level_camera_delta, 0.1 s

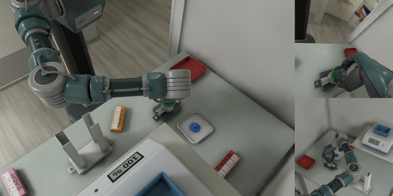R 69 637 460, 0 100 1, 10 -1 99, 31, tips 15 20 124, 24 66 126, 6 67 125, -9 40 66, -21 39 59. Camera 738, -1 82 57, 100 1 0

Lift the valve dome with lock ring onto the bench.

R500500499500500500483t501517497i499495498m500492498r500500497l501500497
